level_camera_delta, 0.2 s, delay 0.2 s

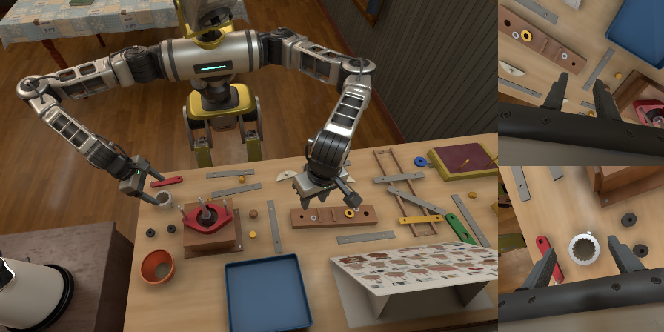R -326 734 430, 42 91 0, 0 0 -100, 78. L 136 605 312, 0 100 0, -93 0 -37, 39. Base. Camera 827, -4 82 57, 100 4 0

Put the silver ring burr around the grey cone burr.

R498507500500520500500 B500500500
